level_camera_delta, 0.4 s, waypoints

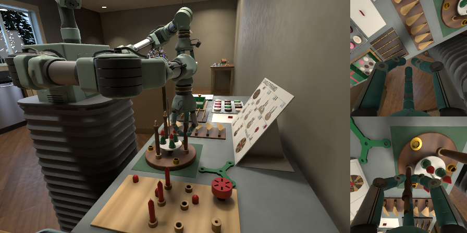R 27 286 634, 1 100 -1, -72 1 69, 12, tips 0 -15 146, 11 7 146, -12 7 146. L 47 79 974, 0 100 0, -25 0 -97, 14, tips 0 15 147, 13 -8 147, -13 -8 147. Base. Camera 401, -1 33 94, 100 4 0

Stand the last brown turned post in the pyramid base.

R500492500501500501520t500487500i512507500m489506500 L500500499501499500499t500500500i500500500m500500500 B500500500
